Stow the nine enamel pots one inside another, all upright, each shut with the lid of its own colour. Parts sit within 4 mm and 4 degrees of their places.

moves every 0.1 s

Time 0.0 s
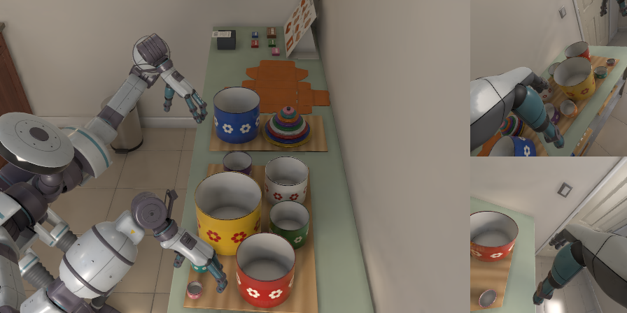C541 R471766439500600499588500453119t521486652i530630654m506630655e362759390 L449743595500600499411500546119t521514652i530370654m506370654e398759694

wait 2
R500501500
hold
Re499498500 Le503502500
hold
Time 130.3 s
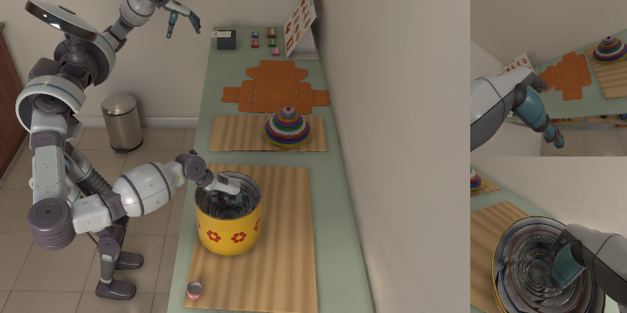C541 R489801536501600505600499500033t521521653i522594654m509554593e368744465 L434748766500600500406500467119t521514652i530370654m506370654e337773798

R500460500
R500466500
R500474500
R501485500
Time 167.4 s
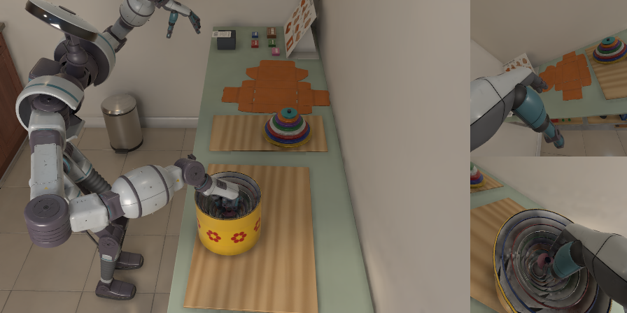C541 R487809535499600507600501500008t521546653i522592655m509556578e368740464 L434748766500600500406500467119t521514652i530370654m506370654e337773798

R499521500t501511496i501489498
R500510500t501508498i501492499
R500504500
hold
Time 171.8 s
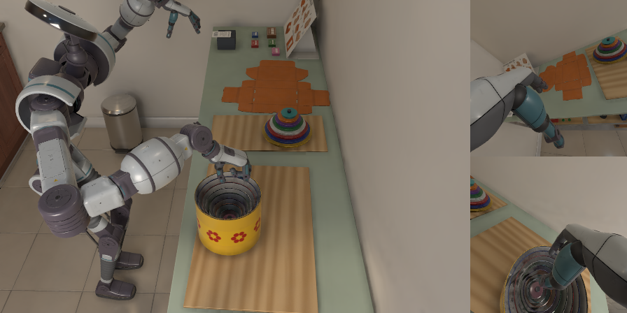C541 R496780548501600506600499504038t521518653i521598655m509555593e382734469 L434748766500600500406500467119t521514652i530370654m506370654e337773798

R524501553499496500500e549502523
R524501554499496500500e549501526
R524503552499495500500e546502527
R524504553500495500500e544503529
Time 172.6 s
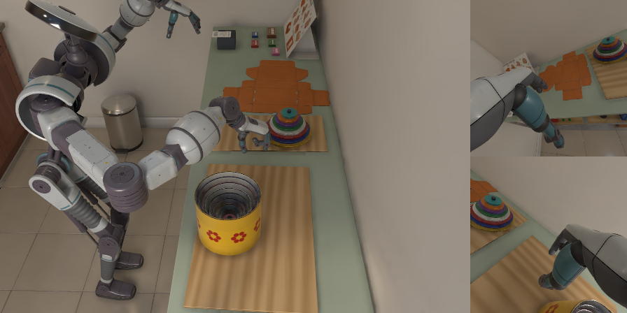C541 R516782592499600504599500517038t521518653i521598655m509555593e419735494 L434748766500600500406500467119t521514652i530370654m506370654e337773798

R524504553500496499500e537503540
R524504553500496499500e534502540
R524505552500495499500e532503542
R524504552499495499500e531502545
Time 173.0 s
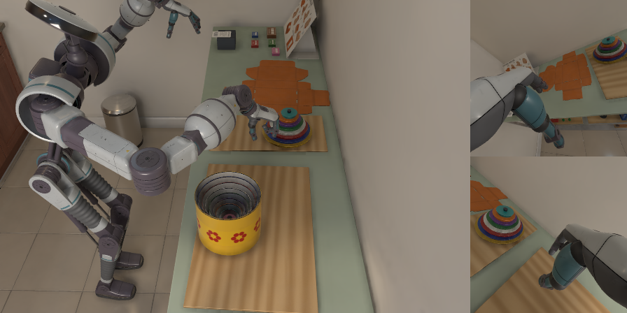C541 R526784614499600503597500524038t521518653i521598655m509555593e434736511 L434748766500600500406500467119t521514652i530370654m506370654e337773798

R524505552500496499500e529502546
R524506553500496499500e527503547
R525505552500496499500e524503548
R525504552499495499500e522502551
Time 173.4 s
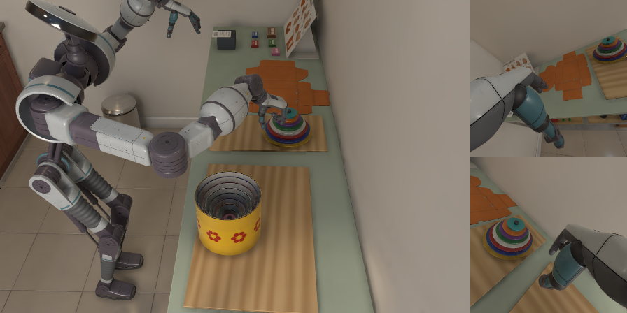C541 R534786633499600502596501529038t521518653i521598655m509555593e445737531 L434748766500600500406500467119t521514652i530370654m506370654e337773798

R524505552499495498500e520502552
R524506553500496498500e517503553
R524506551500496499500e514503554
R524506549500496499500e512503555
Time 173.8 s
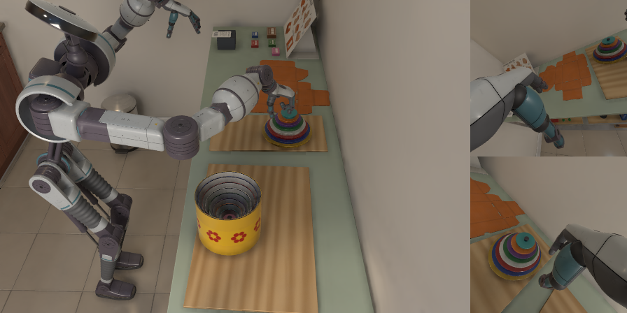C541 R544788655499600501594501535038t521518653i521598655m509555593e453738554 L434748766500600500406500467119t521514652i530370654m506370654e337773798

R521509545500496498500e509504552
R519510541500497498500
R517508535500497498500
R515511529
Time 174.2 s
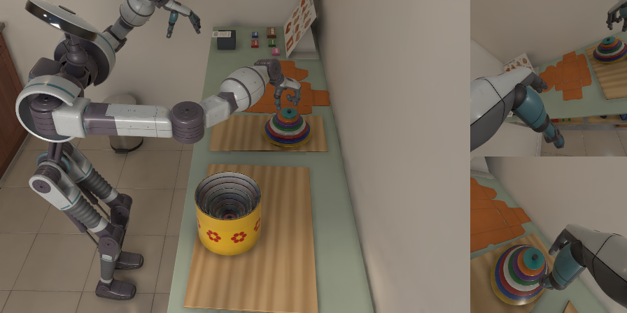C541 R553792675499600500591501541038t521518653i521598655m509555593e455739576 L434748766500600500406500467119t521514652i530370654m506370654e337773798

R512512523500498499500
R510512519
R507514513500499499500
R505514508
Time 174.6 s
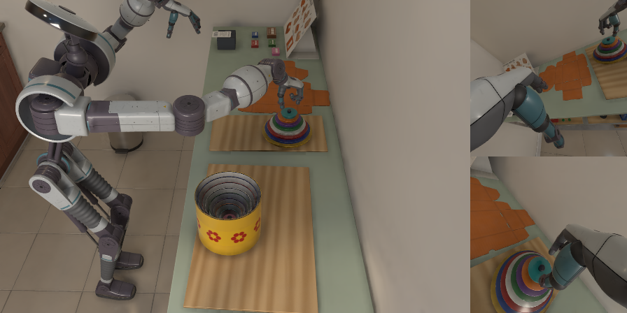C541 R557797684499600500590501543038t521518653i521598655m509555593e455742588 L434748766500600500406500467119t521514652i530370654m506370654e337773798

R503509502
hold
R500500499500500499500
hold
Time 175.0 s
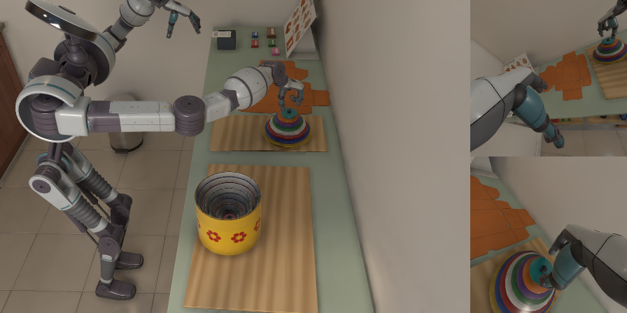C541 R558799684500600500590500543038t521518653i521598655m509555593e455744590 L434748766500600500406500467119t521514652i530370654m506370654e337773798

hold
R500500501
hold
hold
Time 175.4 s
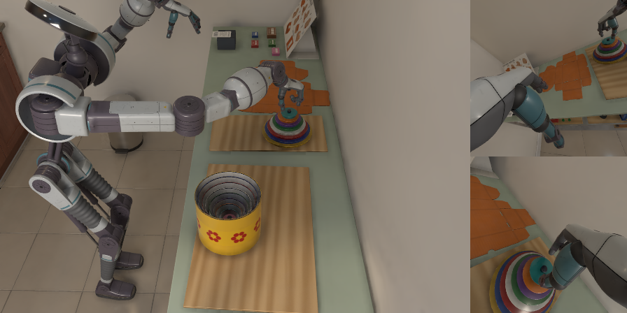C541 R558799684500600500590500543038t521518653i521598655m509555593e455744589 L434748766500600500406500467119t521514652i530370654m506370654e337773798

R499504498
R499509496
R499512496e500503496
R499510497500499501500e500501498
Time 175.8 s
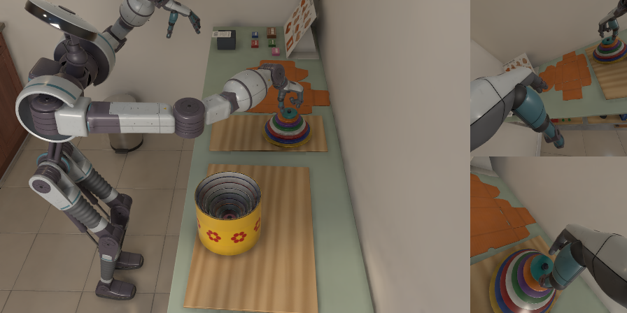C541 R557802683500600500590500543038t521518653i521598655m509555593e455745588 L434748766500600500406500467119t521514652i530370654m506370654e337773798

R500508499e500502500
R500507499
R500505500
R500501500
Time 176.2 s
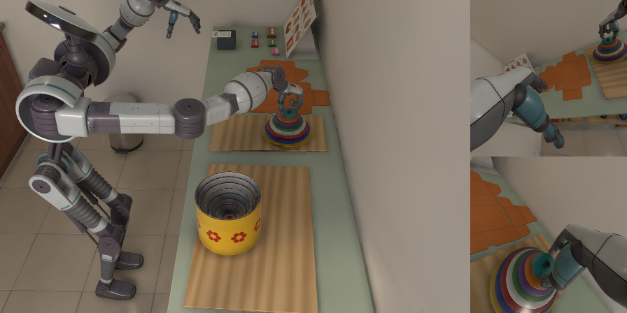C541 R557804683499600500590501544038t521518653i521598655m509555593e455746588 L434748766500600500406500467119t521514652i530370654m506370654e337773798

hold
Rt501499500
Rt500504500i500498500
Rt500507500i500495500
Rt500505500
Rt500505500i501500500
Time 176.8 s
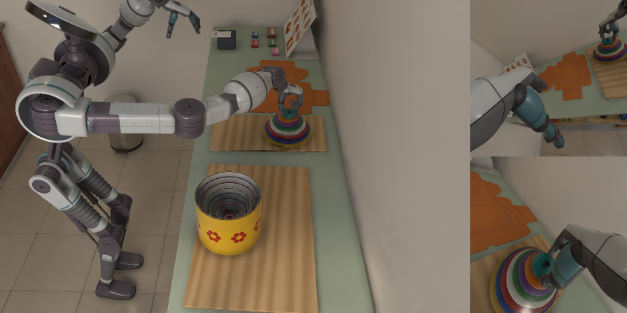C541 R557804683499600500590501544034t521521653i521596655m509555593e455745588 L434748766500600500406500467119t521514652i530370654m506370654e337773798

Rt500504500i500501500
Rt501504500
Rt501504500
Rt501504500
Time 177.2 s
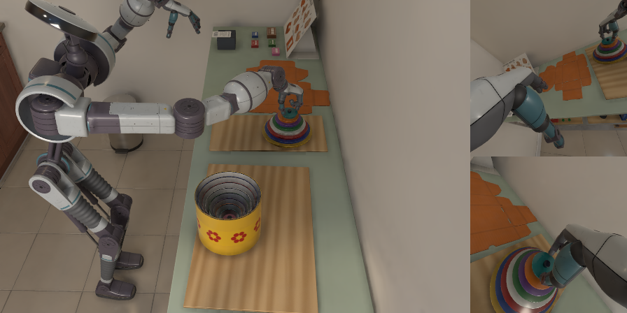C541 R557804683499600500590501544031t521524653i521597655m509555593e455745588 L434748766500600500406500467119t521514652i530370654m506370654e337773798

Rt500504500
Rt501502500i501497500
Rt501509498i501490499m500500497
Rt502515497i502483498m500499496
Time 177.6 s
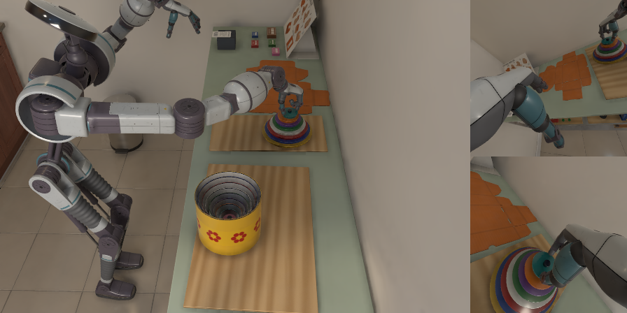C541 R557804683499600500590501544029t521526654i522595655m509555592e455746588 L434748766500600500406500467119t521514652i530370654m506370654e337773798

Rt502517496i502483497
Rm500500496
Rm500500496
R500498500m500500496
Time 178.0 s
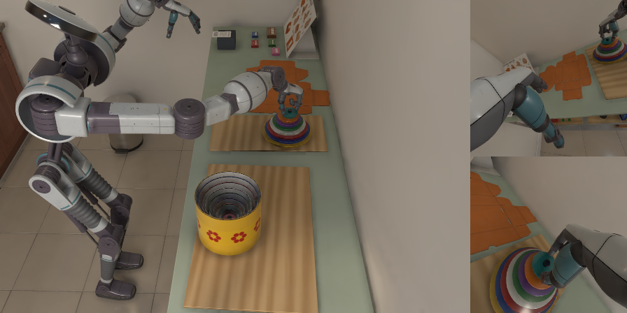C541 R557804683500600500590500544028t521526653i522594654m509554587e455746588 L434748766500600500406500467119t521514652i530370654m506370654e337773798

R500493500m500500496
R501486500
R500481500m500500496
R500480500
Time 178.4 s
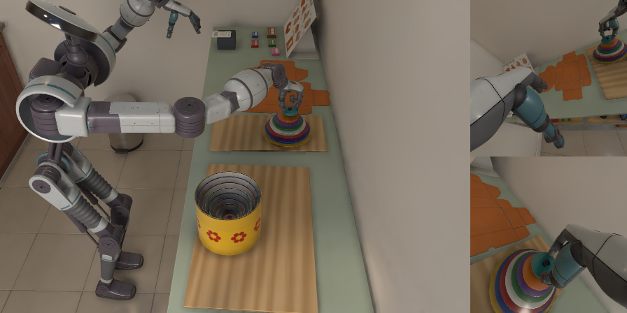C541 R557800683499600500590501544028t522526653i522594655m509554583e455743588 L434748766500600500406500467119t521514652i530370654m506370654e337773798

R500484500m500500497
R500492499
R500498500m500501498
hold
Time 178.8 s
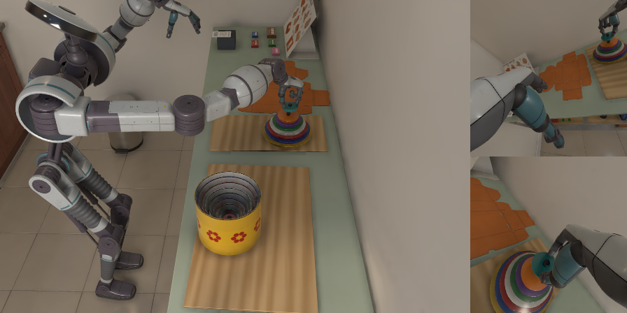C541 R557795683499600500590501544028t522526653i522594655m509555580e455741588 L434748766500600500406500467119t521514652i530370654m506370654e337773798

hold
R498493496
R496486491500501500500
R492482482500502500500
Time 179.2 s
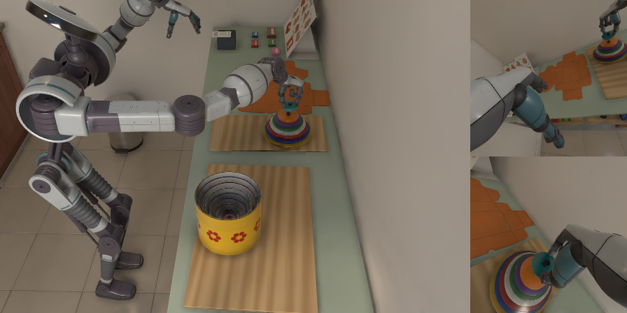C541 R557793681500600500590500543029t522526653i522594655m509555579e455740585 L434748766500600500406500467119t521514652i530370654m506370654e337773798

R487483474500502500500e500489463
R483484462501503500500e498490448
R480485455501504501500e495492442
R477490450501504502500e492496440
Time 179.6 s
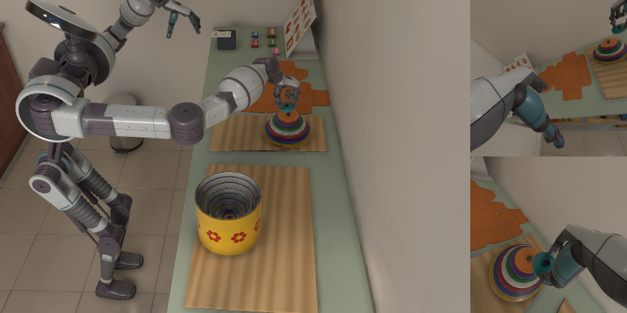C541 R550786667500600501592499539028t522526653i522594655m509555579e455737566 L434748766500600500406500467119t521514652i530370654m506370654e337773798

R476490449501504502500e489496441
R476491448501504501500e486497442
R476493448501505501500e483498445
R476494448501505502500e481498447
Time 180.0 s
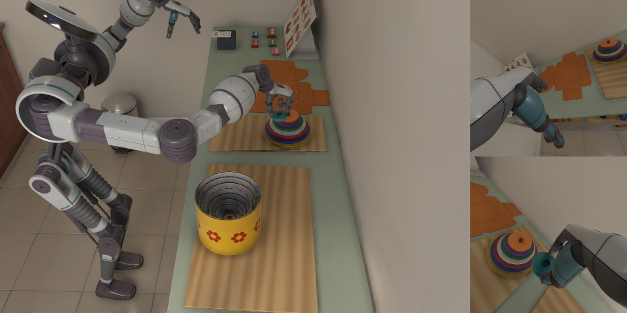C541 R541783647501600503594499533028t522526653i522594655m509555579e449736541 L434748766500600500406500467119t521514652i530370654m506370654e337774798

R476494448501504502500e479498449
R475496448500504502500e477499450
R476494448501504501500e475498452
R476494448501504502500e472498453
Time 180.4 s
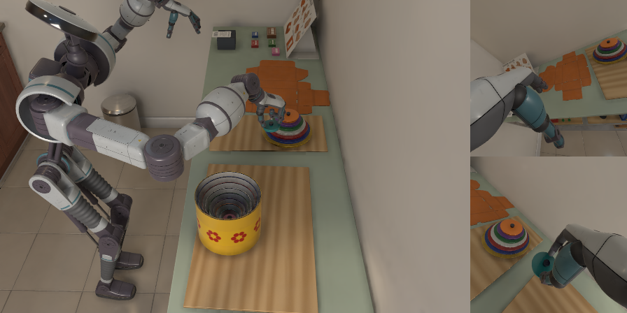C541 R531780625500600504596499527028t522526653i522594655m509555579e440735520 L434748766500600500406500467119t521514652i530370654m506370654e337774798

R475495447501505502500e470498455
R475495448500505501500e469498457
R476495448500504501500e467499458
R476494448501504501500e465498460
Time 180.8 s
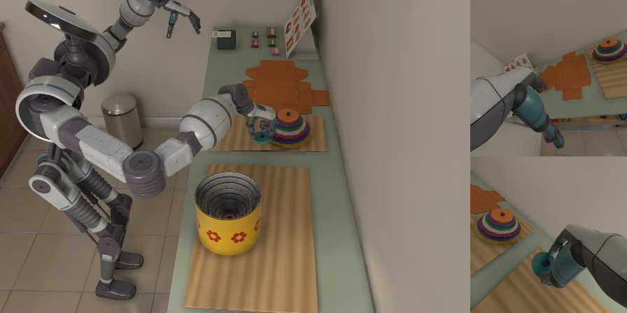C541 R521778604500600505598499521028t522526653i522594655m509555579e427735502 L434748766500600500406500467119t521514652i530370654m506370654e337774798

R476493447501504501500e462497461
R476495447501505501500e461498464
R476496448501505502500e460498466
R476495448501504501500e459498468
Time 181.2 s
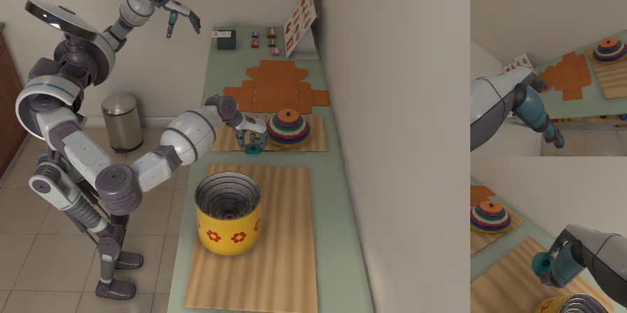C541 R512776585500600507599499515028t522526653i522594655m509555579e411734486 L434748766500600500406500467119t521514652i530370654m506370654e337773798

R476495448501504501500e456498469
R476495448501504501500e456498472
R476494449501504501500e455497474
R477499451500504501500e458499478
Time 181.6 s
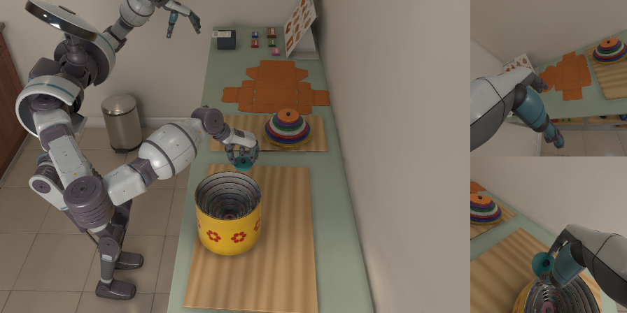C541 R501774561500600509600499508028t522526653i522594655m509555579e392733474 L434748766500600500406500467119t521514652i530370654m506370654e337774798

R479498454500504500500e457499480
R481500459501504500500e461499484
R483503464501504501500
R486506471
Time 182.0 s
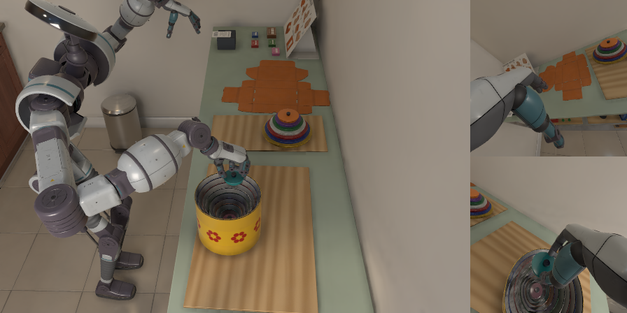C541 R493774544500600510600499503028t522526653i522594655m509555579e376733467 L434748766500600500406500467119t521514652i530370654m506370654e337773798

R489507476500502501500
R492509481
R494512486500501500500
R497520492500501500500
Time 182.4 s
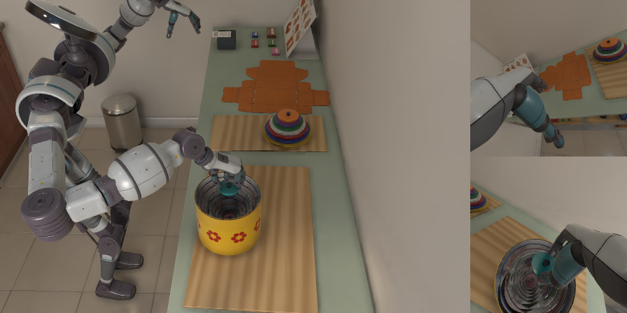C541 R489778536500599510600500501028t522526653i522594655m509555579e368734464 L434748766500600500406500467119t521514652i530370654m506370654e337773798

R498530497
R500541500
R500548500e499508500
R500549500
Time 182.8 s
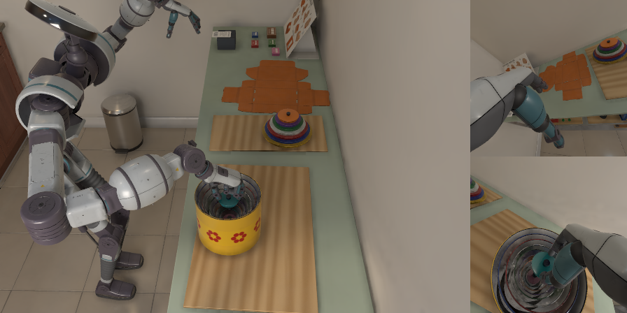C541 R489794535500600510600500500028t522526653i522594655m509555579e367737464 L434748766500600500406500467119t521514652i530370654m506370654e337773798

R500543500
R499533501
R499522501
R500510500
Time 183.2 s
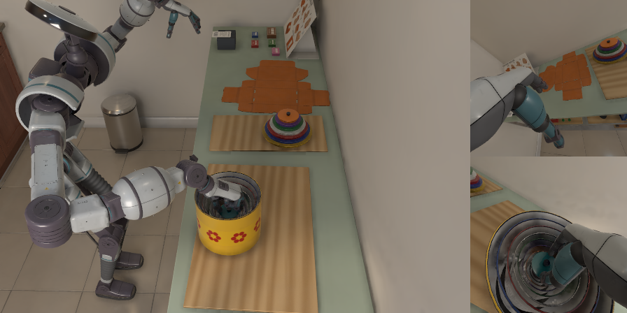C541 R489808535500600510600500500028t522526653i522594655m509555579e368741464 L434748766500600500406500467119t521514652i530370654m506370654e337773798

R500503500
hold
hold
hold
R499503499
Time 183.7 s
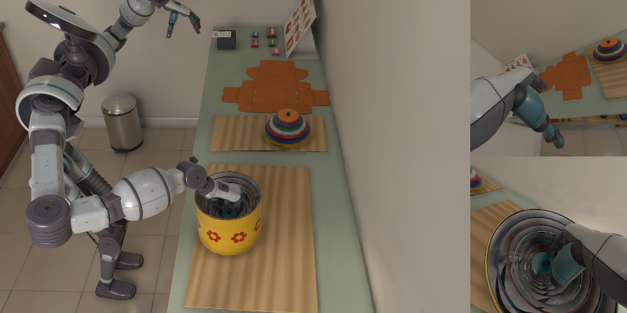C541 R489809535500599510600500500028t522526653i522594655m509555579e368741464 L434748766500600500406500467119t521514652i530370654m506370654e337773798

R499505498
R499507499
R499507500500500499500
R500508500
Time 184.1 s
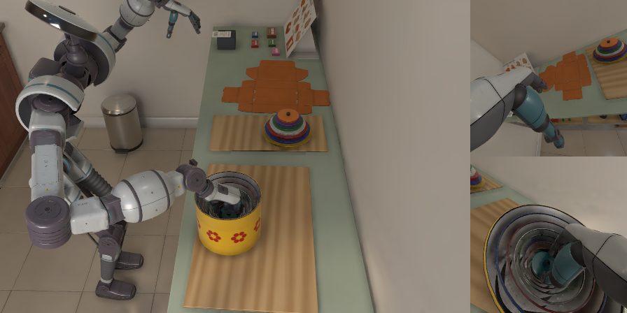C541 R489811534500600510600500500028t522526653i522594655m509555579e367741464 L434748766500600500406500467119t521514652i530370654m506370654e337773798

R500507500
R500504500
hold
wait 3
R501500500t501515497i502485498m500500501
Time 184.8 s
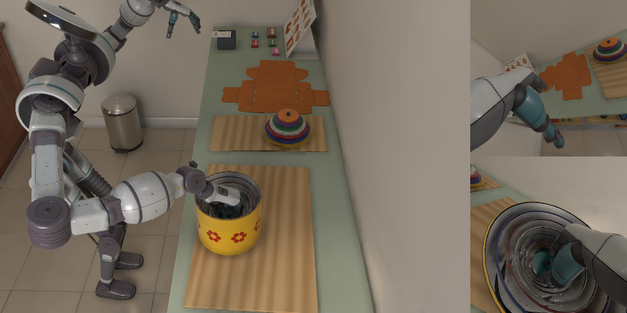C541 R489813534501599510600499500028t522526653i522594655m509555579e367742464 L434748766500600500406500467119t521514652i530370654m506370654e337773798

R502499500t500507499i501491499m500499506
Rt500499500i500498500m500500507
R501498500t500496500i499500500m500498510
R500498500t500496500i500501500m500500509
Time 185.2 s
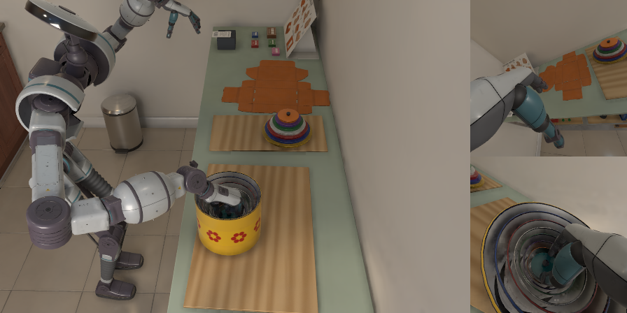C541 R489813534501599510600499500029t522525653i522594655m509555585e368742464 L434748766500600500406500467119t521514652i530370654m506370654e337773798

R500496500t500496500
R500492500
R500486500
R500475500t499500500
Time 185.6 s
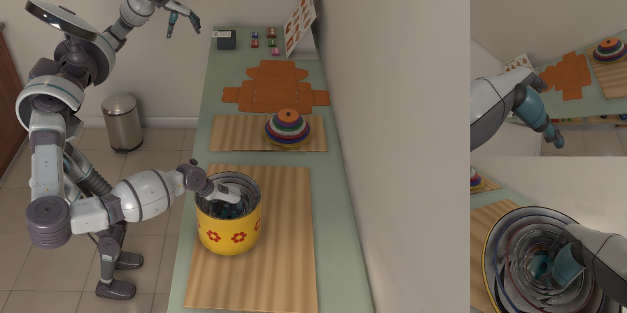C541 R489810534501600510600499500033t522521653i522595655m509554592e367741464 L434748766500600500406500467119t521514652i530370654m506370654e337773798

R500466500e499489499
R500460500t500501500e499487499
R500460500
R500466500
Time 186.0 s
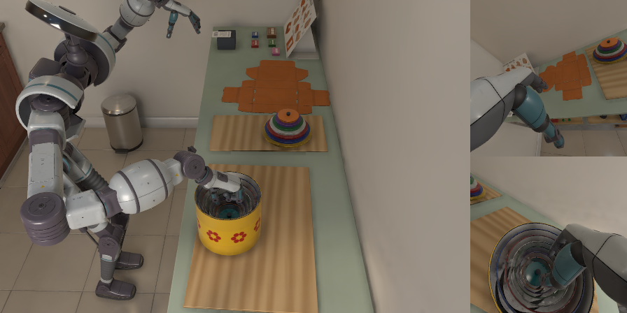C541 R489794534501599510600499500033t521521653i522595655m509554592e366737464 L434748766500600500406500467119t521514652i530370654m506370654e337773798

R500474500
R500486500
R501494500
hold
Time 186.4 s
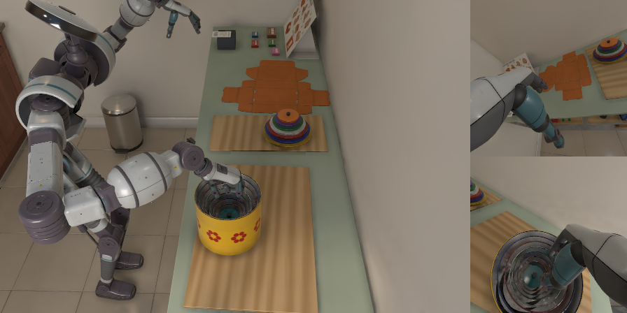C541 R489787534501599510600499500032t521522653i522595655m509554592e367736464 L434748766500600500406500467119t521514652i530370654m506370654e337773798

hold
hold
R500491500
R500483500
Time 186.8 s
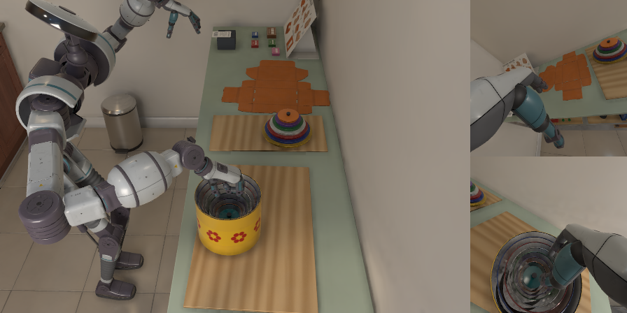C541 R489786534501599510600499500032t521522653i522595655m509554592e367736464 L434748766500600500406500467119t521514652i530370654m506370654e337773798

R500486500
R500496500
hold
hold
hold
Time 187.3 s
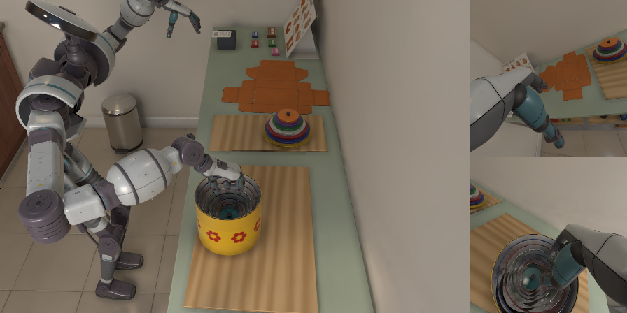C541 R489783534501599510600499500032t521522653i522595655m509554592e367735464 L434748766500600500406500467119t521514652i530370654m506370654e337773798

hold
Rt500496501i499505501
Rt500485502i499516502
Rt500474501i500527500
Rt500471498i501527497
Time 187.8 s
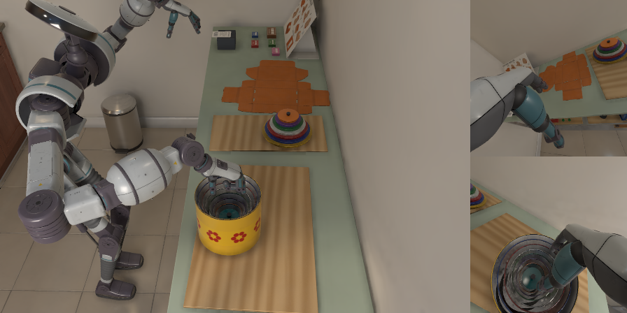C541 R489783534501599510600499500055t521507655i521611657m509554592e367735464 L434748766500600500406500467119t521514652i530370654m506370654e337773798

Rt500479496i501518496
hold
hold
hold
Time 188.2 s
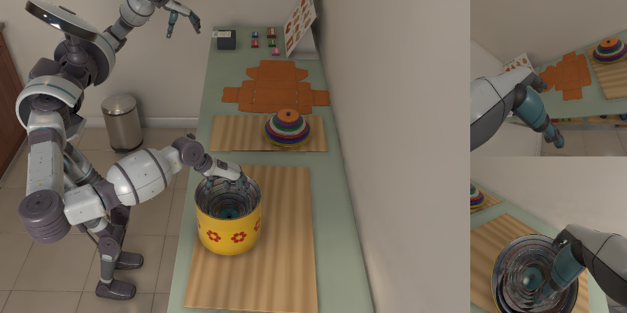C541 R489783534501599510600499500085t521486651i521629653m509554592e367735464 L434748766500600500406500467119t521514652i530370654m506370654e337773798

hold
hold
R501493504t500509502i500491502
R504488509500499500500t500513502i500487502
R508486518499498500500t501515502i500486502
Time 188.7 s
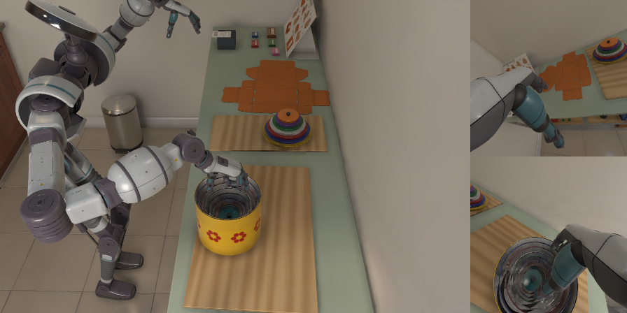C541 R490780537501599510600499501070t521496653i522619655m509554592e368735464 L434748766500600500406500467119t521514652i530370654m506370654e337773798

R513490526499498500500t500513500i500488500
R517495536499497500500t500511500i500489500e535497512
R521499543499496500500t500510499i500489497
R523501549499496500500t500509496i500490492
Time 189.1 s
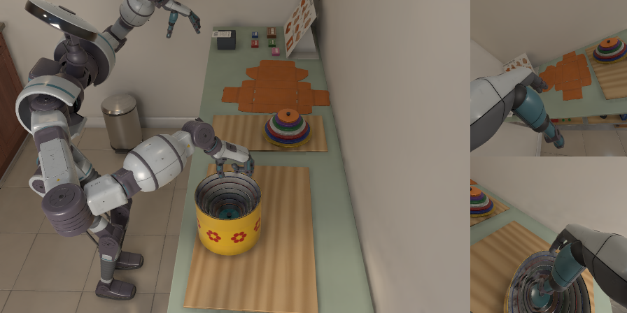C541 R497777552500600508600499505048t521510653i522604653m509554592e382734469 L434748766500600500406500467119t521514652i530370654m506370654e337773798

R523504551499496500500t502510489i502490487
R523505551499496500500t503511482i503491483e546502524
R523506550499496500500t502508485i503491489e545501526
R523506551499495500500t501507490i502491494e544502528
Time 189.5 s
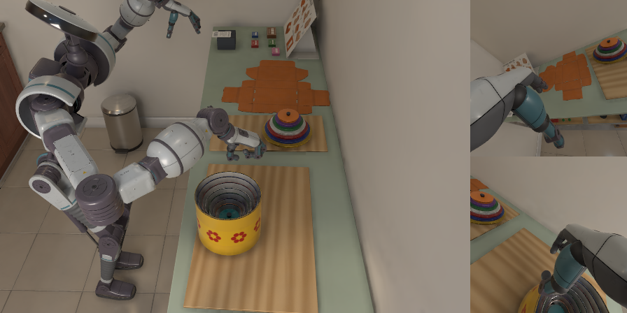C541 R507780573499600507599500511029t524523635i525591636m509554592e401735479 L434748766500600500406500467119t521514652i530370654m506370654e337773798

R523508551499495499500t500507496i501490499e542504530
R524507551500496499500t500509499i501495500e540503532
R524508551500496499500t499508500i500496500e539504534
R523509550499496499500t500504500i500498500e538504536
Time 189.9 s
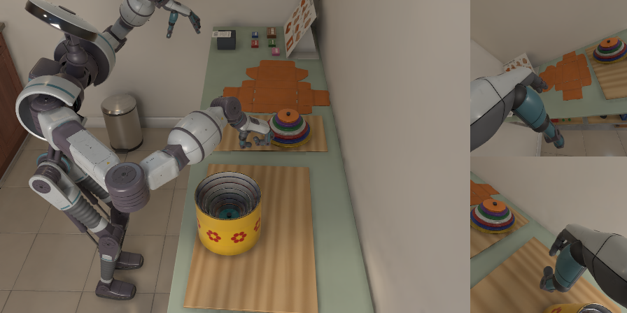C541 R516783594499600506598500518016t524533634i526583635m509554592e418736493 L434748766500600500406500467119t521514652i530370654m506370654e337773798

R523509550499496499500t501499499i501493498m500500499e536504538
R523507551499496499500t500497500i500499500m500500501e534503539
R523507551499495499500t500501500e532504541
R523509550499495499500t500502500i499500500m500500501e530505542
